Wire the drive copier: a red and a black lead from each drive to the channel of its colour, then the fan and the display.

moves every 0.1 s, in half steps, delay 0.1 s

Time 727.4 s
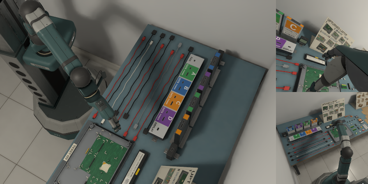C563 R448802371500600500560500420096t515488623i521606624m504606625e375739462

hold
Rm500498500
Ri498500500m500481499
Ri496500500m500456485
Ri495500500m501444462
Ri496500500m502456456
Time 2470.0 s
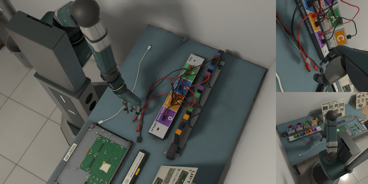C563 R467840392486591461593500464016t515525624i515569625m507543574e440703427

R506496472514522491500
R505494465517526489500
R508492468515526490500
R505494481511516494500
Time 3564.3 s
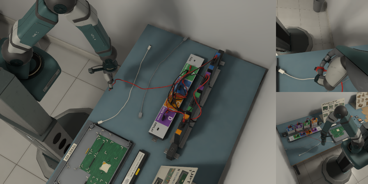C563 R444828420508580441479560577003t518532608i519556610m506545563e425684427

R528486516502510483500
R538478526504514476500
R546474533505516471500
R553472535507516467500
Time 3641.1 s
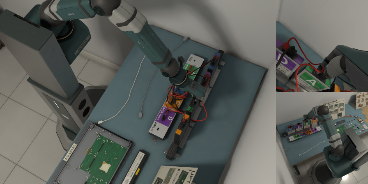C563 R541815398506600502587496451000t506555617i519537620m506546563e458697433

hold
Rt509503500
Ri501494497
R500502500t509503500i501496498
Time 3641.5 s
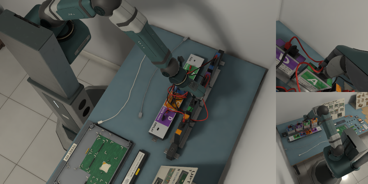C563 R540815398505600502587496451000t508553619i519538621m506546563e459697433

Rt508505499i501494496
R500502500
R502504499
R502506499t509505499i501496498
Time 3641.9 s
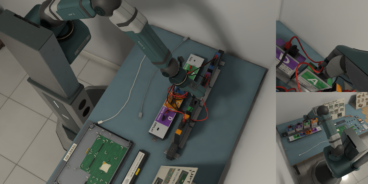C563 R540816398505600502587496451000t508553619i519536619m506546563e459698433

hold
hold
hold
hold
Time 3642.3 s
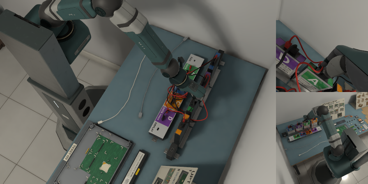C563 R540816398505600502587496451000t508553619i519537620m506546563e459698433

hold
R500506500
R500510500
R500508500
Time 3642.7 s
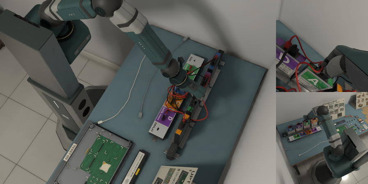C563 R540817398505600502587496451000t508553619i519537620m506546563e459699433

hold
hold
R500508500
R500510500
hold
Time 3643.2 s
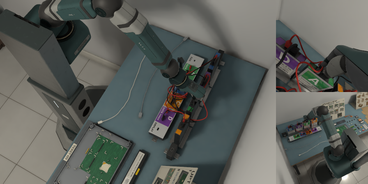C563 R540817398506600502587496451000t508553619i519537620m506546563e459699433

hold
R497500503502502499500t509504500i501497499
R494488505503504497500t508502500i500498499
R492476509502502496500i500498499
R491466511499502496500t508502501i500498499
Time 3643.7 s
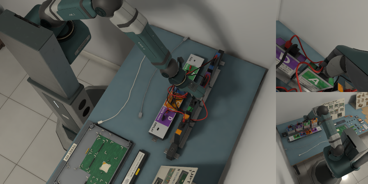C563 R540816399507600503586495450000t508553620i519537620m506546563e458696433

R492466509500500497500t508498502i499503501
R494466508t508495503i498507503m500499501
R494464508i499505502m500499502
R491460508
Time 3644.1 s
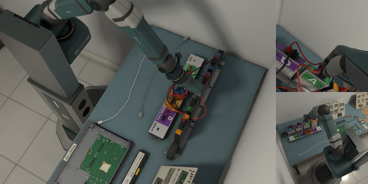C563 R538809400509600503586494449000t507550621i519538620m506546563e454691436

R487458509m500499502
R481456508502502499500
R471448509
R458440512502504499500
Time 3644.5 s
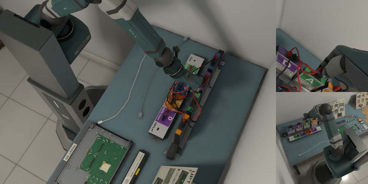C563 R535799402510599503586493449000t508547622i519541622m506545565e448683439

R435442516503504500500m500500501
R414452516501506502500t508502500i500501501
R401472514500506500500t508503500i500500501
R395490513500508500500t507504499i500499499m500500499
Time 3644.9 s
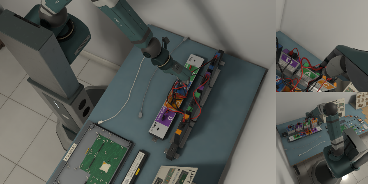C563 R520788405510599503584493446000t508546622i519541622m506544566e434672444

R398504513500508503500t507506499i500497499m500500498
R408508513500506503500t508507498i501496498m500500497
R425508511500504503500i501496498
R444506508500504503500
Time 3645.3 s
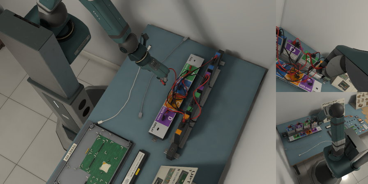C563 R499788409510599502581493442000t509547622i519541622m506545564e424666447

R470504505t507505499i500498499
R490502501t507501500i499502501
Rm500500501
Rt507501501i499502501m500500502
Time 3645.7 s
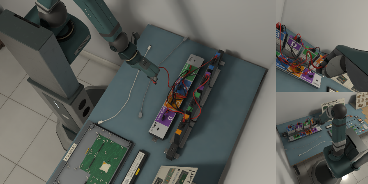C563 R494789409510600502580494441000t509546622i519541622m506544563e422665448

Rm500500503
R499502498
R493514495501502502500t507502500
R488526489501504504500i500499500
